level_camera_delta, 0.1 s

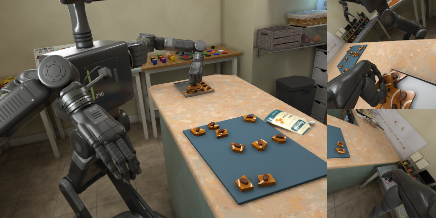R -139 325 447, 0 100 0, 79 0 -61, 96, tips 15 -12 123, 21 106 124, 4 106 125, -13 107 122, -28 104 102. L 124 493 1336, 1 100 -1, 37 1 93, 3, tips 18 -33 107, 18 -57 109, 7 -44 63, -10 -42 56, -22 -41 51. Base. Camera 1458, -4 42 91, 99 10 0

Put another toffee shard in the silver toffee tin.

R500500500 L465508535501523501497t500493496i502509494r500500500l501501501 B500500500
